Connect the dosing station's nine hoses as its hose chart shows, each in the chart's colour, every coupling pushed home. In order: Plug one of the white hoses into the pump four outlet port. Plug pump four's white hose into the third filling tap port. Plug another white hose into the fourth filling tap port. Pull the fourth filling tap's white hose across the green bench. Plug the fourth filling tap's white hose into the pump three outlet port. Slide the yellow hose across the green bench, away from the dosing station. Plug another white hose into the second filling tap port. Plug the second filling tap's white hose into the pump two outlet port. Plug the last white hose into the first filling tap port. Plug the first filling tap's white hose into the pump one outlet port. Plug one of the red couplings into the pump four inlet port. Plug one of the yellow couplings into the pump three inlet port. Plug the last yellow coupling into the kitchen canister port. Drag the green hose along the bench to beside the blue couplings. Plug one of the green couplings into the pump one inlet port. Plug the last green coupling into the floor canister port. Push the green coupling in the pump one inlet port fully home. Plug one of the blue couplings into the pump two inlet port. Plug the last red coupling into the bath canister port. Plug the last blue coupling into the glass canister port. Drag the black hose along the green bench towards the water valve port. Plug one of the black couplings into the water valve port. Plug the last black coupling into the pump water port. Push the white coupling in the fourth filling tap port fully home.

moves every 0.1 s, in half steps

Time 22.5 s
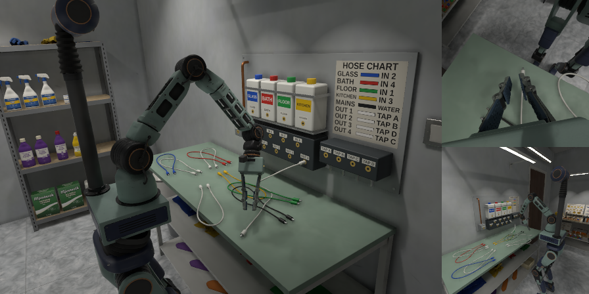C518 R521646507487587452404501527023e475518526

R477526483500534502500
R481526485500530500500
R483530489500520500500
R488532491500508500500
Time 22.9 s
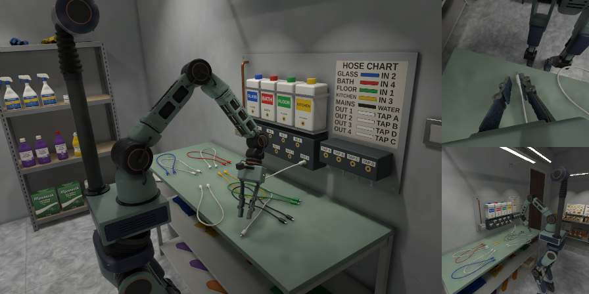C518 R516652504476587456412500547023e480522526

R494520494500502500500
R498506498
hold
hold
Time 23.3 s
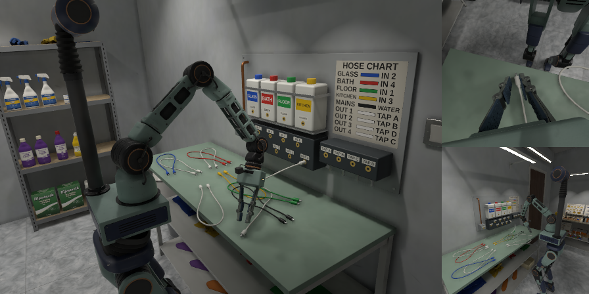C518 R516655503476587456412500548023e481523526

R498518498500504500500
R498538496500506500500
R500544498500504500500
R498538500
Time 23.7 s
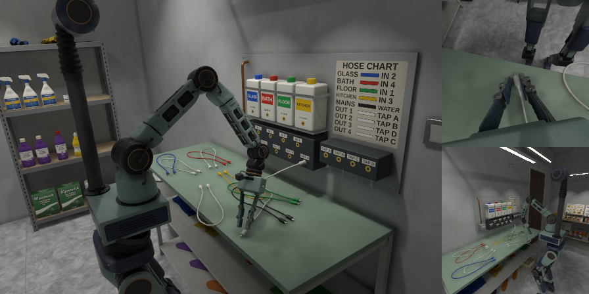C518 R515662502474586457414500551023e484528528

R498530500
R500522500
R502512500
hold
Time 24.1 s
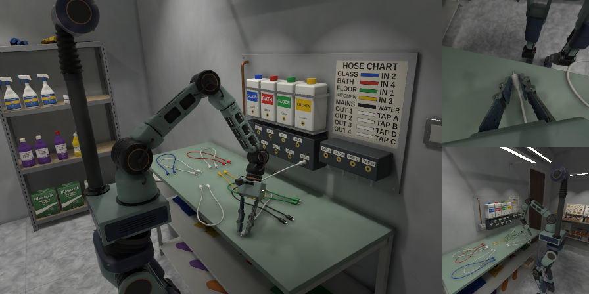C518 R515666502475586457414500551023e486531529

R500500500
R500500500500502500492
R500500500
R500500500500500500500
Re502496492
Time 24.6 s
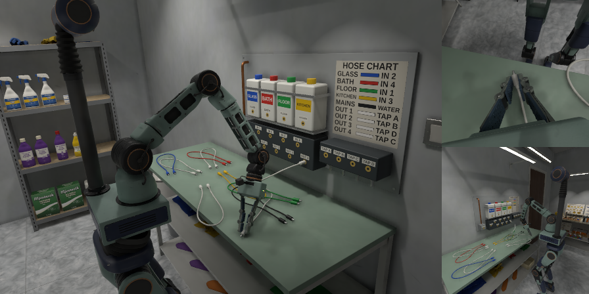C518 R515666502474586457414500551016e486531529

R500502500
R500512498
R500522500
R500522500
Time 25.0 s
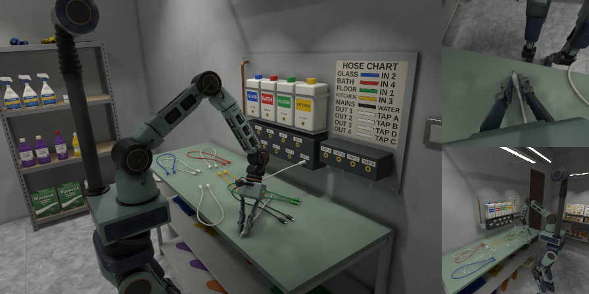C518 R515667502474586457414500551016e487532528

R500516500502500500492
R500516500502500500492
R500516500500500500492
hold
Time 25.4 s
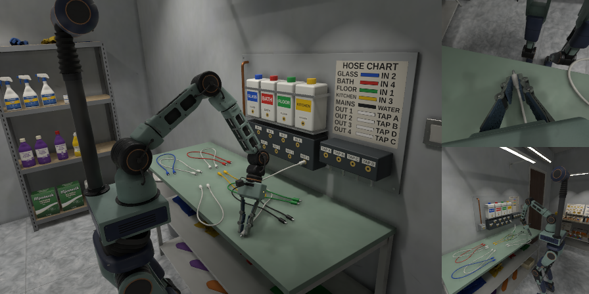C518 R515667502474586457414500551015e487533529

hold
hold
R504494502502496500500
R510472501502492500500
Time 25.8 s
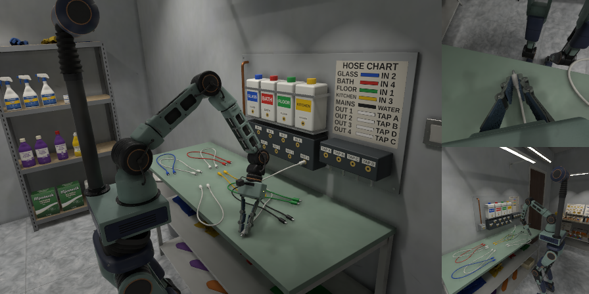C518 R516666503475587457413500549015e487532528

R514458501500484500500
R516458503500474500500
R524460503500466500500
R530460504500464500500
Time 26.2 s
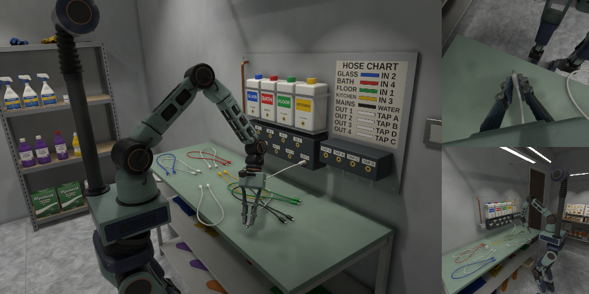C518 R520657503485587453405500530015e481525528

R532462504500464500500
R534462504500464498500
R536464504500464498500
R536466504500464500500
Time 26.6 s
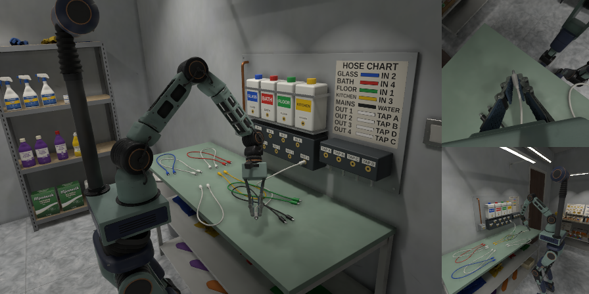C518 R528649504498587451400500504015e476520527

R538466504500464500500
R538466506500462500500
R538468504500462500500
R540470504500464498500e489480481
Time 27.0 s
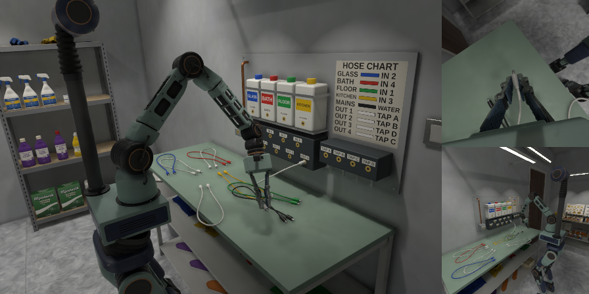C518 R537641505512587452403500475015e473515524

R542470504500464498500
R540468504500464500500
R540470504500464500500
R542470504500464500500
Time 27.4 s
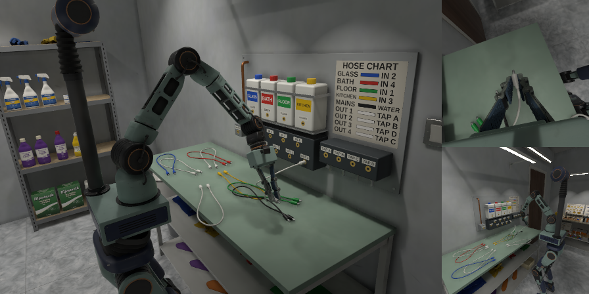C518 R544636506523587456412500453015e470511519

R542470502500464500500
R542470502502464498500
R540472502502464498500
R540472502500464500500
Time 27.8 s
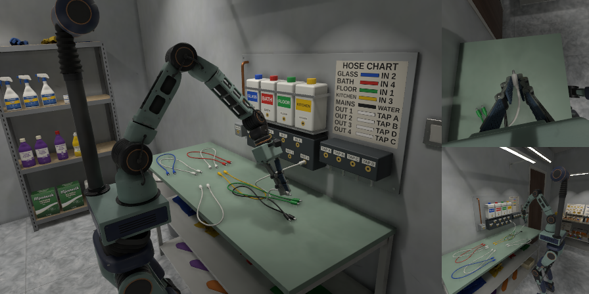C518 R555628506535587466430500428015e469507514

R542472502500464500500
R544472504502462500500
R542472504502462500500
R544472502502464500500
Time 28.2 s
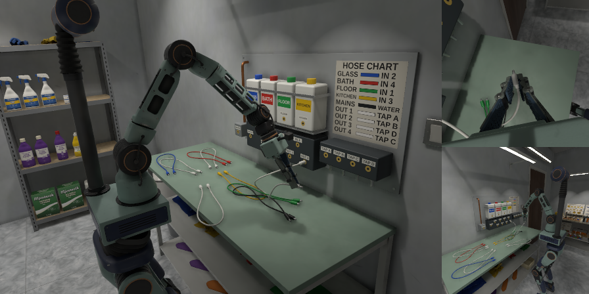C518 R564622507543587477453500412015e469505506

R542472500500464500500
R542472500500464500500
R542472502502464500500
R542474500502462500500
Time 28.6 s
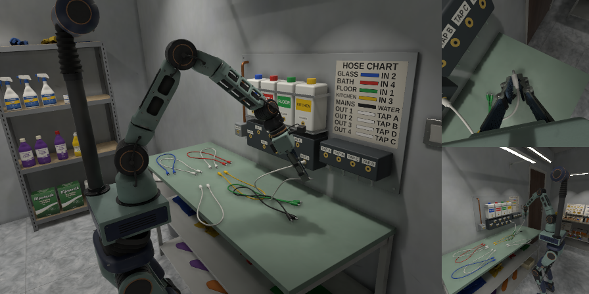C518 R573616507547587490479500402015e471504497

R544474500500462500500
R544474500500464500500
R544474500502464500500
R542476498502462498500
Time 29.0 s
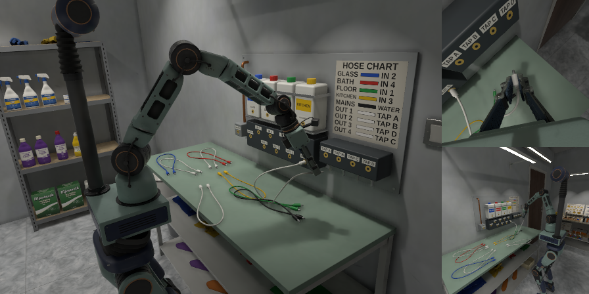C518 R583611507548588503506500400015e475506485

R544476498500462498500
R544476498500464500500
R546478498500462500500
R546480498502462500500e539542440
